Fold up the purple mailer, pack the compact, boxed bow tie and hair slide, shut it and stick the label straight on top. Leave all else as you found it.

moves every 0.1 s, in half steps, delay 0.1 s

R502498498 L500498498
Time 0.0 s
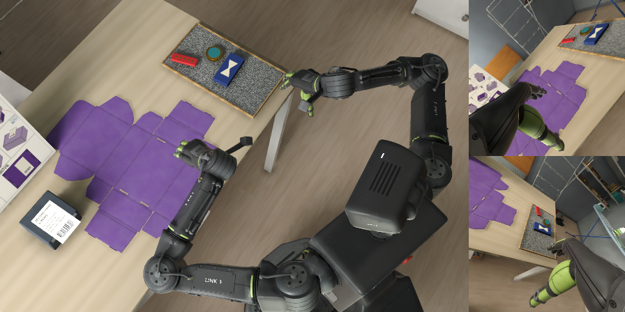C565 R564839449501600500437501578096t515488623i521606624m504606625r487607622l472604602e650809454 L495849403500600500563500422096t515512623i521394624m504394625r487393622l472396602e477828319

R502492498 L500492498
R500478498e498482500 L502478498e500482502
R500462498e498464500 L502460500e500464502
R500452498e500454500 L502452500e500454502
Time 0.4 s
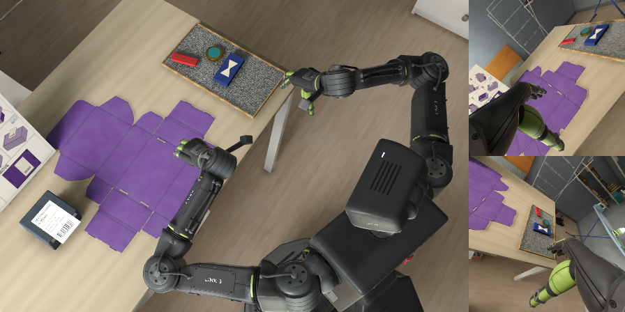C565 R564836449501600499437501578096t515488623i521606624m504606625r487607622l472604602e650808455 L495846403500600500563500422096t515512623i521394624m504394625r487393622l472396602e477827319

R502454498e500458500 L500454498e500458500
R502464498e500464500 L500464498e500464498
R502480498e502478500 L502480498e500478498
hold
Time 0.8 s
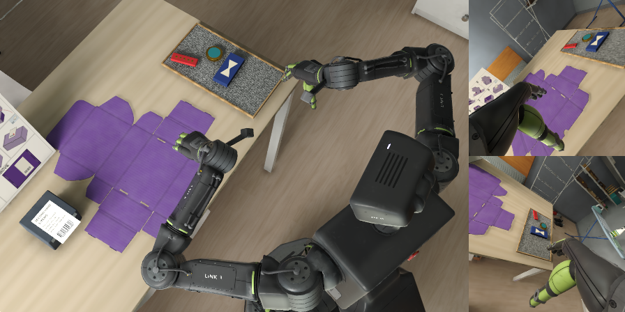C565 R564828449501600500437501578096t515488623i521606624m504606625r487607622l472604602e650799455 L495837403500600500563500422096t515512623i521394624m504394625r487393622l472396602e477817320

hold
hold
L500496498
hold
B500502506
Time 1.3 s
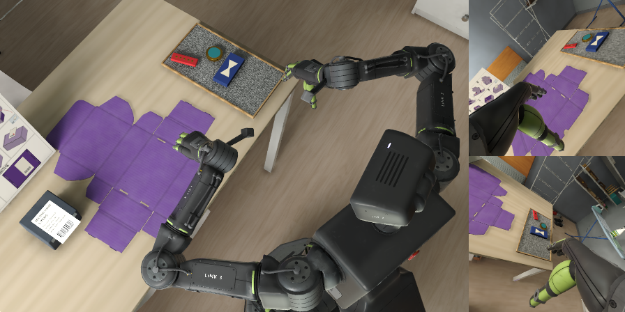C565 R564828449501600500437501578096t515488623i521606624m504606625r487607622l472604602e650798454 L495838403500600500562500422096t515512623i521394624m504394625r487393622l472396602e477817319

B501506520
B501510537
B502515551
B502518561
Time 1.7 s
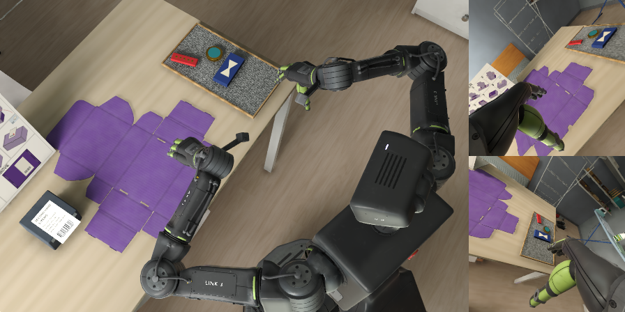C565 R556828446501600499433501574096t515488623i521606624m504606625r487607622l472604602e642798456 L490837396500600500567500426096t515512623i521394624m504394625r487393622l472396602e476817311

B502520568
B502520570
B502520568
B502518561
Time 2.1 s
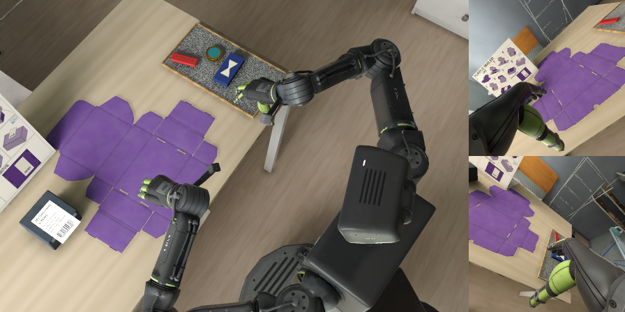C565 R528828430501600500420501560096t515488623i521606624m504606625r487607622l472604602e611798457 L472838368500600500580500440096t515512623i521394624m504394625r487393622l472396602e476817282

R502498500 B501514550
B501510536
B501506520
hold
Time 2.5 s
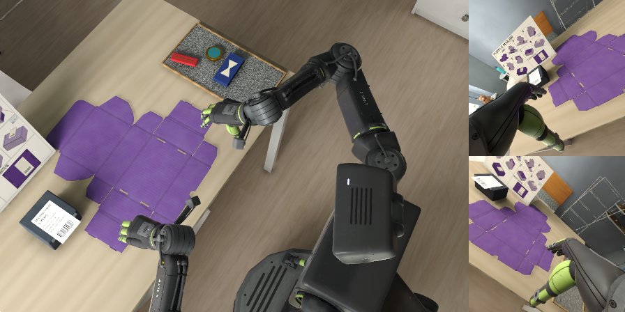C565 R508828414501600500412501547096t515488623i521606624m504606625r487607622l472604602e586798453 L463838344500600501588500453096t515512623i521394624m504394625r487393622l472396602e480817260

hold
hold
hold
hold
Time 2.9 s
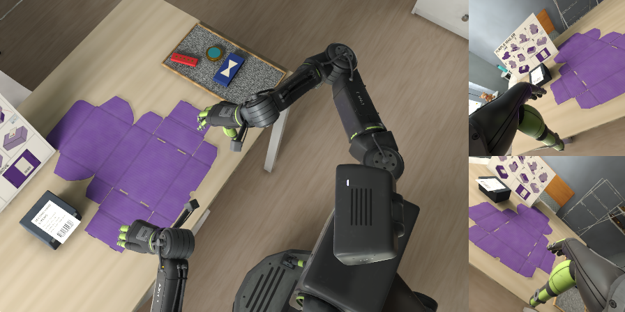C565 R507828413501600500411501546096t515488623i521606624m504606625r487607622l472604602e585798452 L463837343500600500589500454096t515512623i521394624m504394625r487393622l472396602e480817259

hold
Lt505497501i500497499m500499500
Lt534476501i501487494m500492499r500497499
Lt557446489i503478488m500478495r499488496l498496497
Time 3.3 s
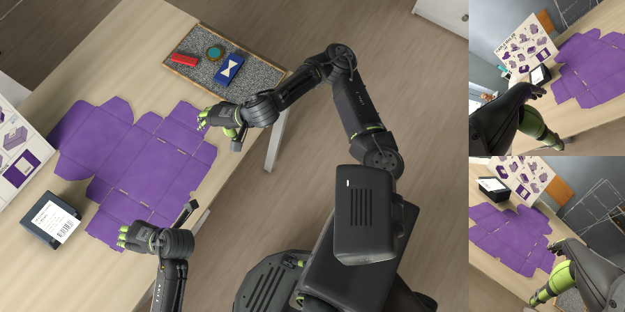C565 R507828413501600500411501546096t515488623i521606624m504606625r487607622l472604602e585798453 L463838342500600500589500454096t516512623i521394624m504394625r487393622l472396602e480817259

Lt554419469i505468477m500465486r497475488l494493495
Lt517411453i505474479m500468483r496472484l491487489
Lt486432460m500479486r496480486l490484486
Li501494494m500489491r498489491l493488489
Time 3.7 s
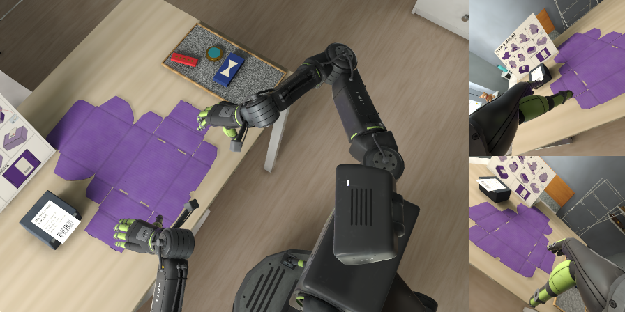C565 R507828413501600500411501546096t515488623i521606624m504606625r487607622l472604602e585798453 L463838342500600500589500454057t580435598i525364606m504360614r485370611l467391599e480817259

Lt487487492i500499499m501497497r499496496l497494494
Lt495501504i501504504m500519512r500508506l499499498
Lt493511513i502514512m501576516r503554519l502524514
Lt485518517i503521516m501605479r506595494l511566509
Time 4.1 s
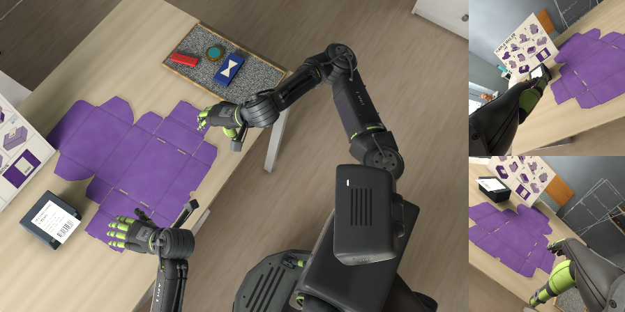C565 R507828413501600500411501546096t515488623i521606624m504606625r487607622l472604602e585798453 L463838342500600500589500454026t558399576i527360602m504355609r483361604l461380589e480817259

Lt478517514i501525516m501584444r507590454l517581476
Lt481511507r503551441l512556454
Lt490507502r500512461l507519457
Lt496502498i500504501r501500488l503501483
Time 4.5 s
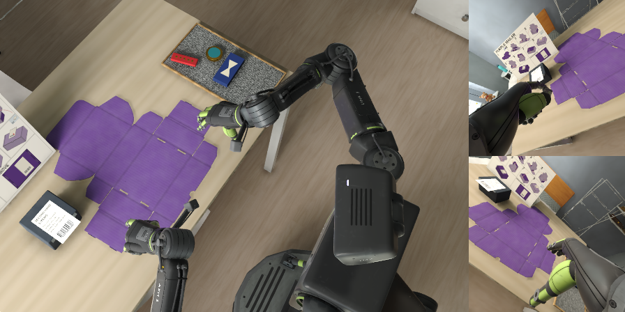C565 R507828413501600500411501546096t515488623i521606624m504606625r487607622l472604602e585798453 L463838342500600500589500454000t537417594i529386620m505460572r489464575l475463575e480817259

Lt499503500m500500498r500499494l501499495
Rt505503501i500503499 Lt500502501l501500497
Rt534524502i501513494m500508499r500503499
Rt557554489i503522488m500522494r499512496l498504497
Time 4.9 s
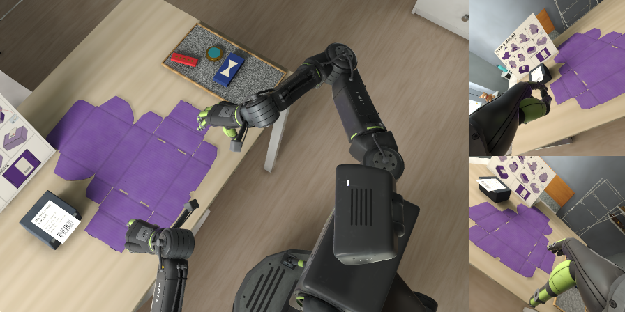C565 R507828413501600500411501546096t516488623i521606624m504606625r487607622l472604602e585798453 L463838342500600500589500454000t533420594i529390621m505460564r490463560l478463556e480817259

Rt554581469i505532477m500536486r497525488l494507495 Lt499501500
Rt517590453i505526479m500533484r496528483l491513489
Rt486568460i503515486m501521486l490516486
Ri501506493m501512489r498510492l493512489
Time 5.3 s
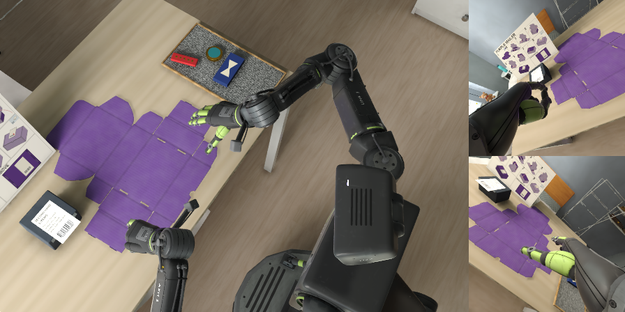C565 R507828413501600500411501546058t581565597i525636606m504641614r485630611l467609599e585798452 L463838342500600500589500454000t533422595i529390621m505460564r490463559l478463555e480817259

Rt487511495i500501499m500505495l497506494
Rt495498505i501498502m500483512r500491507l499501498
Rt493489513i502486511m500425520r502451519l502476514
Rt485483516i503477516m501393484r506408496l511434509
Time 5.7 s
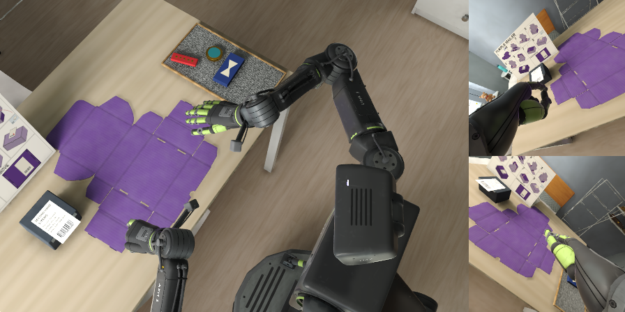C565 R507828413501600500411501546028t559601578i526638603m504648607r483638605l461620589e585798452 L463838342500600500589500454000t532422594i529390621m505460564r490463559l478463555e480817259

Rt478483513m501412448r507411451l517420476
Rt481487508i501489505r504446441l512444454
Rt489494501m500493471l508480459
Ri500499500l503499483
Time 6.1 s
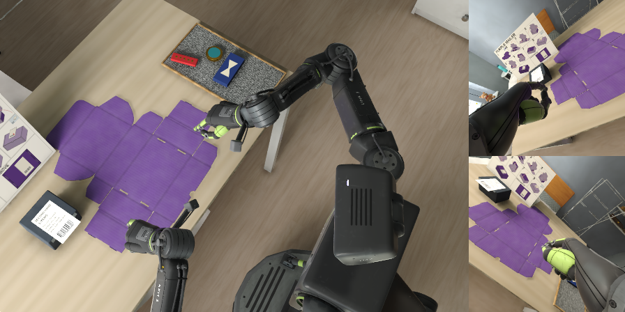C565 R507828413501600500411501546000t537582595i529612622m505539576r490536573l475538575e585798453 L463838342500600500589500454000t532422594i529390621m505460564r490463559l478463555e480817259

Rt500498501m500501494r500501494l501501495
R493512514500498502500t500498501l500501496 L490508505502504502500
R478534541502494504500t500498500 L467528518502510504500
R467552560502490506500t500499499i501503498 L451544525504514504500
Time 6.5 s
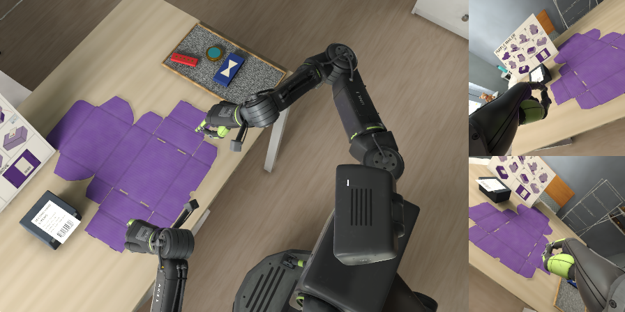C565 R507829414501600500411500546000t533579595i528607624m505540565r490537560l478538557e585798453 L462838343499600501588501453000t532422594i529390621m505460564r490463559l478463555e480817259

R462558566502488508500t499499499 L446548531506514504500
R462558566504488508500 L446546529506514506500
R464558566504488508500 L446546527504516506500
R462558566502488508500 L444546527504516506500
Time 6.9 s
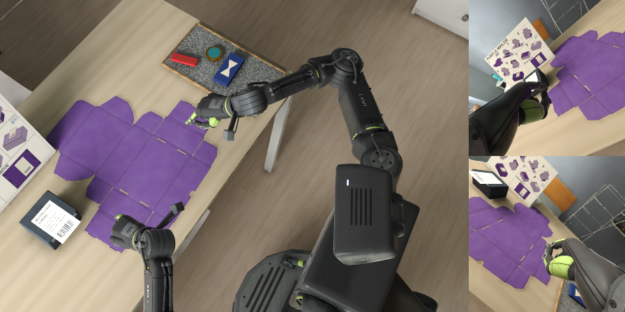C565 R499841428496600501408496538000t533578594i528606624m505540564r490537559l478538555e591805454 L451848349497600504583505444000t532422594i529390621m505460564r490463559l478463555e481822260

R462556566502490508500 L444546529506516506500
R462556566504490508500e502516498 L444546529506516506500
R462558566503488510500 L444546529506514506500
R462556566503488510500 L446546529506514506500
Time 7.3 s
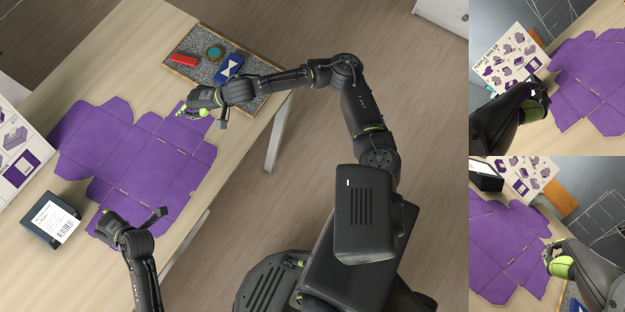C565 R490854442492600502405492530000t532578594i529606624m505540564r490537559l478538555e593809453 L438858356493600507575509435000t532422594i529390621m505460564r490463559l478463555e482825264

R462558564502490508500 L446546527506516506500
R460558564502490508500 L446546527506516506500
R460558564504488508500 L444546529506516506500
R471542550504492508500 L457534522506512506500
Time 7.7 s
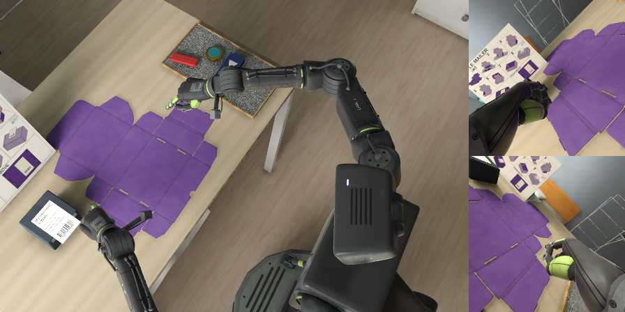C565 R482867456486599502403486522000t532578594i529606624m505540564r490537559l478538555e589814452 L426868362491599511567514427000t532422594i529390621m505460564r490463559l478463555e482828271

R487518525 L479514509e499498518
R498500504
Lr500499501
hold
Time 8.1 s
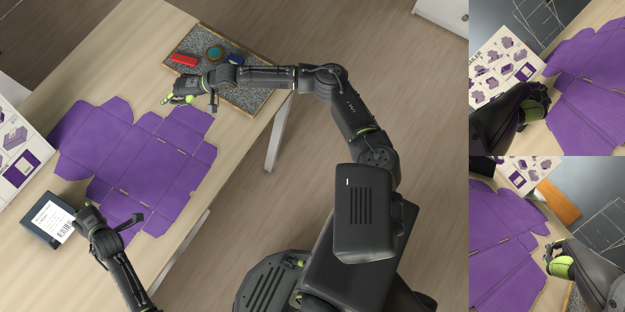C565 R478873463483599503403483518000t532578594i529606624m505540564r490537559l478538555e585817450 L421873366488598513563518424000t532422594i529390621m505460564r490463558l478463555e482829276

R498498498
R500500498 L502498500500498498500r500499501
R502508498 L510500505500486498500
R504518498500498500500 L520500509500472500500
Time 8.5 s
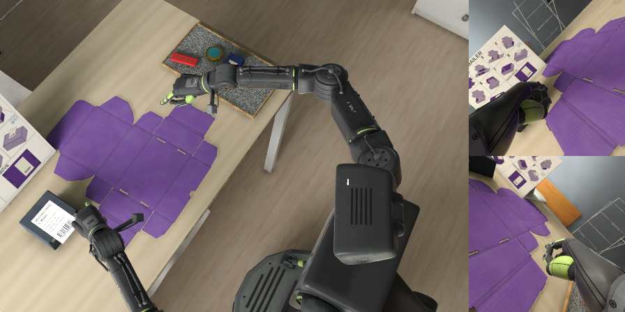C565 R478873463483598503403483518000t532578594i529606624m505540564r490537559l478538555e585817450 L421873365489598513563518425000t532422594i529390621m505460564r490463558l478463555e482829276

R504524496 L523500511500466500500
R504524496 L523498511500464500500
R504520498 L523504513500464500500
R502518498 L519512513500464500500
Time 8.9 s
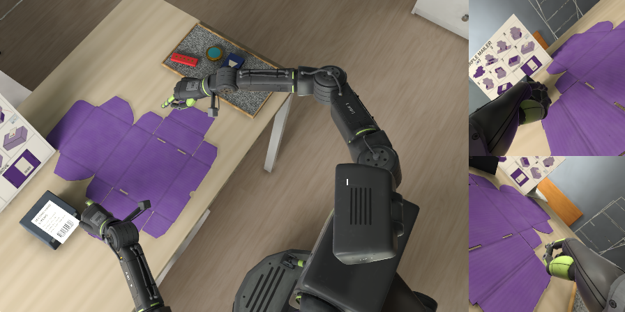C565 R479878463483599503403483518000t532578594i529606624m505540564r490537559l478538555e585819449 L425874368486599511579517441000t532422594i529390621m505460564r490462559l478463555e483832278

R502514498 L515522515500464500500
R502510498 L511530513500468502500
R502508498 L508534508498480502500
R500506498 L504534500
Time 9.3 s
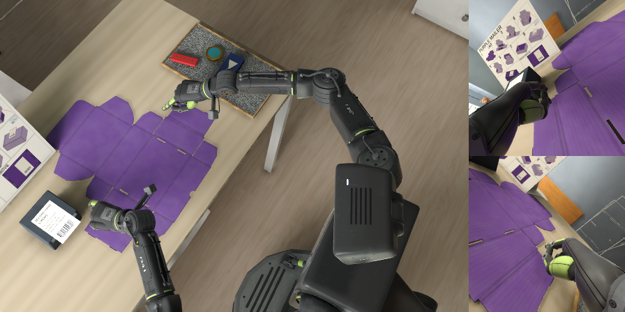C565 R479882463483599503403483517000t532578594i529606624m505540564r490537559l478538555e584821449 L428879371484598507591517463000t532422594i529390621m505460564r490462559l478463555e486837286

R500502498 L502522496
hold
hold
hold
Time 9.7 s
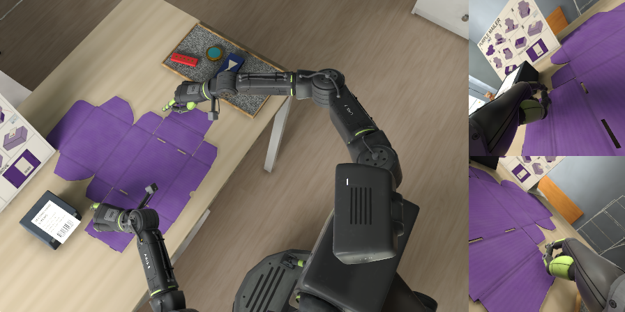C565 R479883463483598503403483517000t532578594i529606624m505540564r490537559l478538555e584821448 L428884371484599506592517466000t532422594i529390621m505460564r490462559l478463555e488839288

hold
hold
R502496496 L500496496
R502494494 L500494496
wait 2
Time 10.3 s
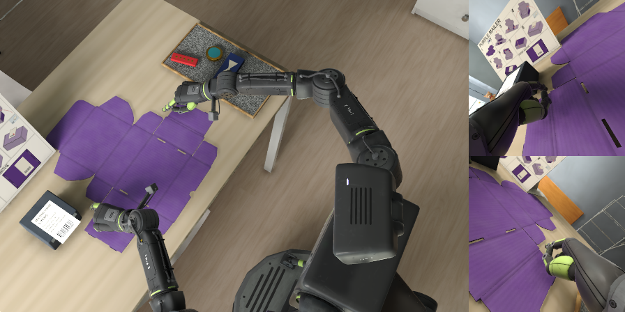C565 R479883463483598503403483517000t532578594i529606624m505540564r490537559l478538555e584821448 L428883371484598506592517466000t532422594i529390621m505460564r490462559l478463555e488839288

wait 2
R502498498 L502500498
R502500498
L502502498
R500500496
R500500496 L500502498
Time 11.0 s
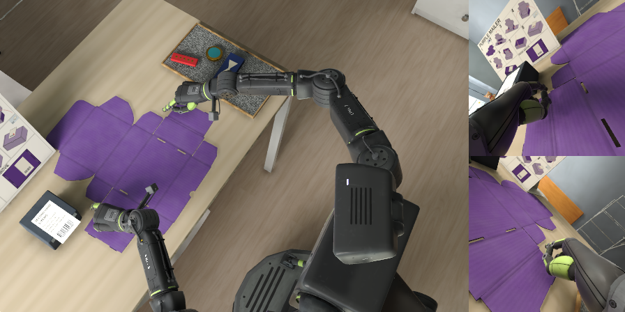C565 R479884463483598503403483517000t532578594i529606624m505540564r490537559l478538555e584821448 L428884371484598506592517466000t532422594i529390621m505460564r490462559l478463555e488839288

hold
L502500498
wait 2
R500498498
L500500496
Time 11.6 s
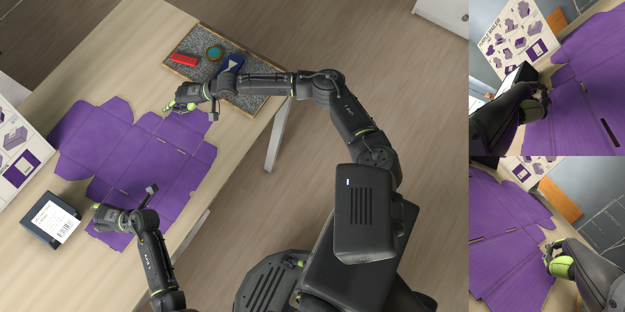C565 R479884463483598503403483517000t532578594i529606624m505540564r490537559l478538555e584822448 L428884371483598506592518466000t532422594i529390621m505460564r490462559l478463555e488839288

R502500498
hold
R500500498 L502502498
R500500498
R500500496 Li500501501
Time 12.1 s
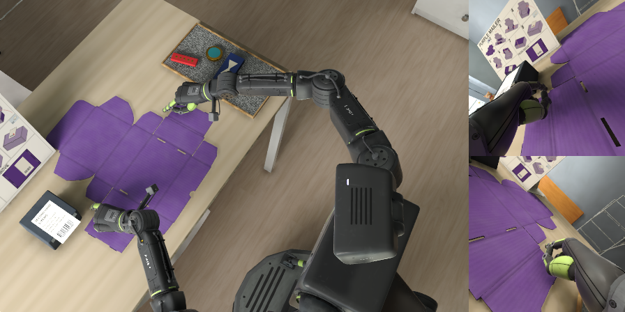C565 R479884463483598503403483518000t532578594i529606624m505540564r490537559l478538555e584822448 L428884371483598506592518466000t532422594i529390621m505460564r490462559l478463555e488839288

hold
L500500498
hold
Li501501500
hold
R500498498 L500500498500500498500
Li500502500
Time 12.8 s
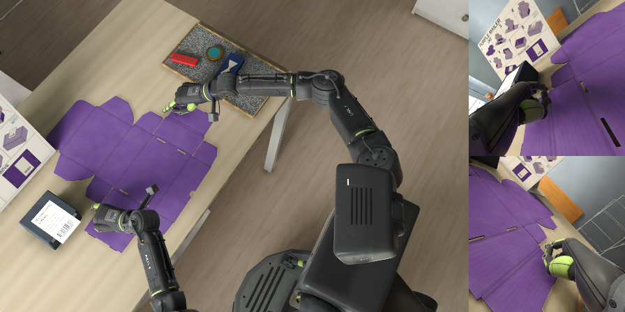C565 R479885463483598503403483517000t532578594i529606624m505540564r490537559l478538555e584822448 L428884371483598506592518466000t532422594i529390621m505460564r490462559l478463555e488839288

R502500496 Li500502501
hold
R500500498 L502500498
hold
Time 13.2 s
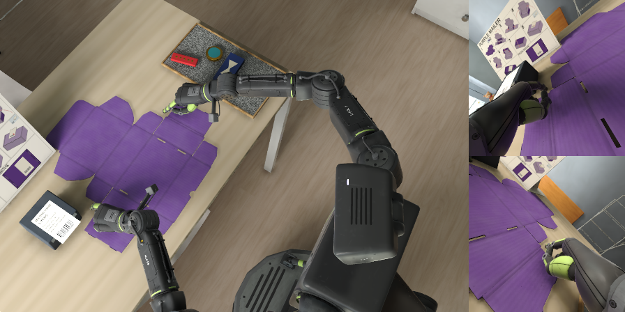C565 R479885463483598503403483517000t532578594i529606624m505540564r490537559l478538555e584822448 L428884371483598506592518466000t532422594i529390621m505460564r490462559l478463555e488839288

R500498498
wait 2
R523496483 L519500481500510498500
R546496469500502500500 L536500464500518498500
R558496463 L543500452500520500500
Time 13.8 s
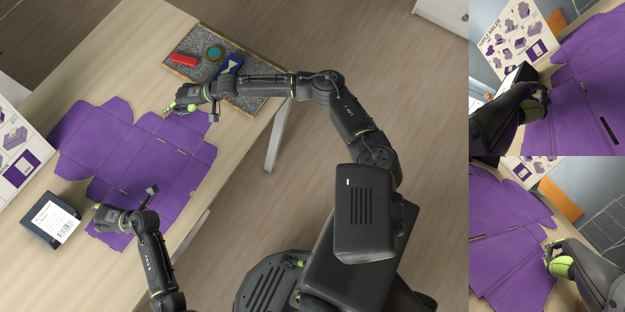C565 R480886462483599503403483517000t532578594i529606624m505540564r490537559l478538555e586822448 L429884370484598507591518463000t532422594i529389621m505460564r490462559l478463555e488840285

R556498461 L545500452500522498500
R554500463i500504498 L543498454498522498500i499503501
R552498463500500500500i500503498 L543498456498522498500
R554498463500502500500i500504498 L542500458500522498500i499504501
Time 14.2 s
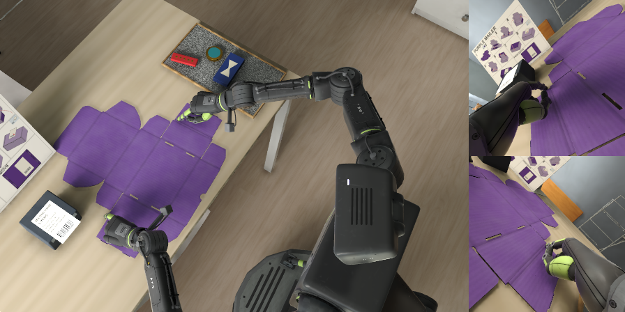C565 R492885454483598503403482518000t532578594i528606624m505540564r490537559l478538555e598822451 L438884361485598509585518450000t532422594i530389621m505460564r490462559l478463555e489841270

R554498463 L542500458500520498500e505486438
R554500463 L543498456500520498500
R554500463 L543498456500522498500
R554500463500500498500i501503498 L542500458500522498500
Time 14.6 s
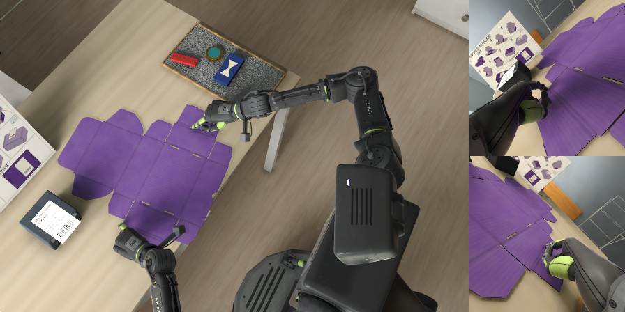C565 R504885447482598503404482520000t532578594i528606624m505540564r490537559l478538555e609821451 L447884352486598511576518437000t532422594i529390621m505460564r490462559l478463555e490838256

R554500463500502498500i501504498 L542500458500522498500
R554498463 L540498458500522498500
R552500467i501504497 L538498460498520500500
R531500480i501504497 L525500475498512500500
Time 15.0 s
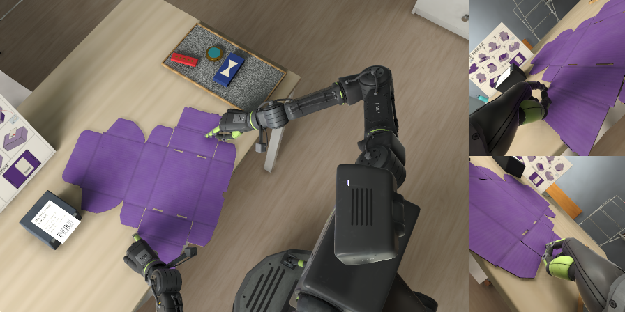C565 R515885439483598504404482521000t532578594i528607624m505540564r490537559l478538555e619819451 L456884344489598513565517426000t532422594i529391621m505460564r490462559l478463555e493834244

R510498493i501504496 L511500491500504498500
Ri501504496
Ri500504497
Ri500501499
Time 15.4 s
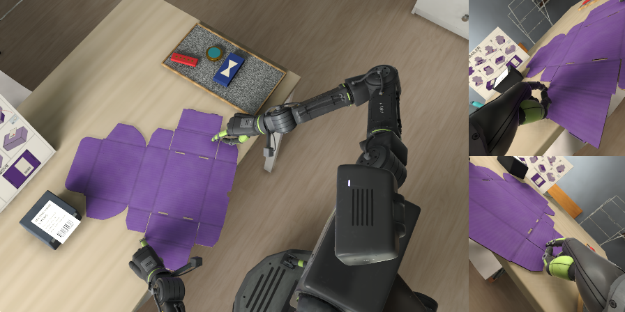C565 R519885437483598503404483521000t532578594i529609622m505540564r490537559l478538555e622818450 L460884341490599514561517422000t532422594i528391621m505460564r490462559l478463555e495832240

Ri500499501
R486494505i500498501 Li500501501
R457486518
R432484528e446514505
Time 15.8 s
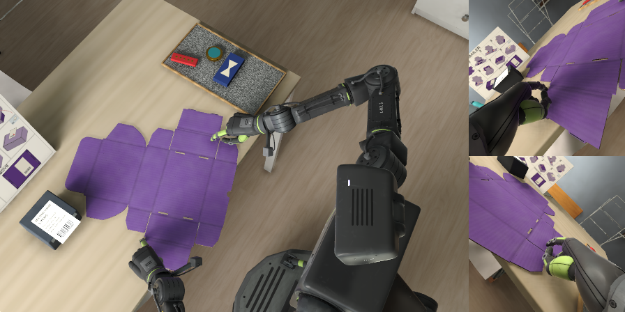C565 R518885437483598503404483521000t532578594i529610621m505540564r490537559l478538555e621818451 L460884341490599514561517422000t532422594i529391621m505460564r490462559l478463555e495832240

R424488532e436512504 Li500501500
R424492534
R424494534
R428496532
